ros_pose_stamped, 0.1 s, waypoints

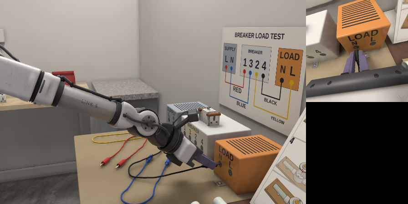R 759 -561 54, 75 -30 -58, -38 -93 0, 12. Camera 213 -1001 401, 61 75 -25, 78 -63 -1
pose: {position: {x: 0.7588, y: -0.5612, z: 0.0542}, orientation: {x: 0.873, y: -0.172, z: 0.448, w: 0.086}}
gripper: {position: 0.0117}

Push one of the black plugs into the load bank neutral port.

pose: {position: {x: 0.7626, y: -0.5629, z: 0.0541}, orientation: {x: 0.872, y: -0.176, z: 0.449, w: 0.088}}
gripper: {position: 0.0000}
